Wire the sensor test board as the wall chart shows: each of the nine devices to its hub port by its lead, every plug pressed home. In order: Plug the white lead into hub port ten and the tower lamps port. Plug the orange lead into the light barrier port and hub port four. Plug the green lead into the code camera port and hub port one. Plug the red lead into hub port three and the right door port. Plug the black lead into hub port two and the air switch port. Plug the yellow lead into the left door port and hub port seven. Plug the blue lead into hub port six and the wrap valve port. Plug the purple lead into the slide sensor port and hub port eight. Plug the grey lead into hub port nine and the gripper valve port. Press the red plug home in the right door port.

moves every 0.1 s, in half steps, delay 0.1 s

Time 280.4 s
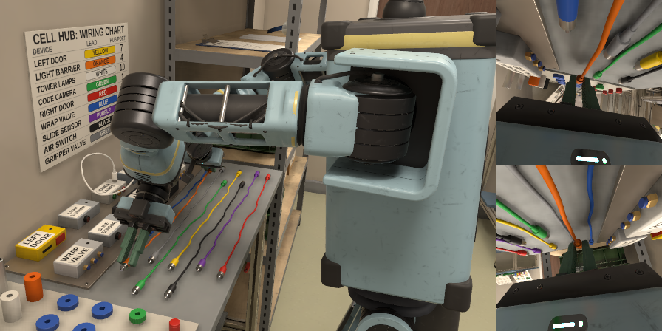C521 R481625568516567573403500522012e529548554 L450626435480566428597502475012e466545414

R505400491465510516500 L507400508539476511500e490418421
R503414490460510518500 L504414511543474513500e498434416
R499430488459512515500 L500432513543474513500e502450420
R496442487457512514500 L499442515545474514500
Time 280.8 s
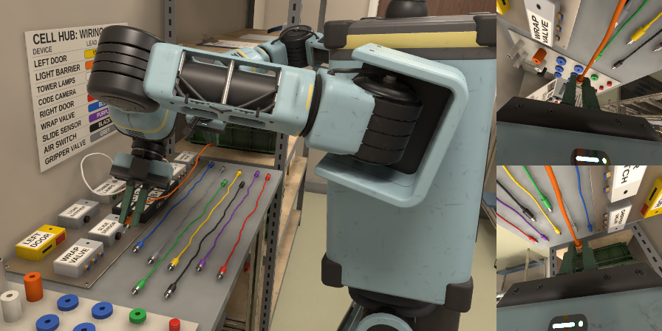C521 R482605566511585551405494531012e539532567 L451605437484584447599516495012e464527398

R491458487457512510500 L493456519543476513500
R482462487457514510500 L483462525544476515500
R476470486458514508500e513498509 L474472529544476515500
R470478485457514505500e502504501 L469478534545476514500
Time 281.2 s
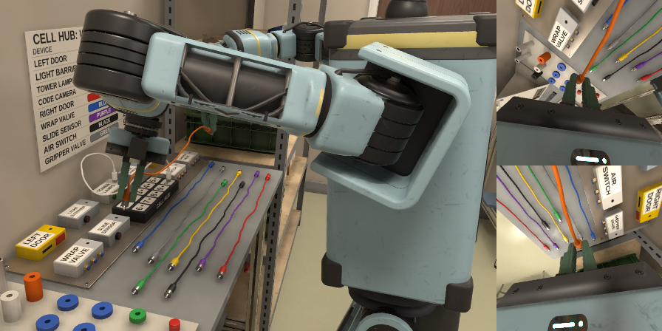C521 R479595563506598521409497542012e547529574 L449596442482595475595523520012e465521383

R464482482458516503500 L462482539545476514500
R461492480458516503500 L459492542545476514500
R454494479459518506500 L452496545544476515500
R452500480461520507500 L448500550544476515500
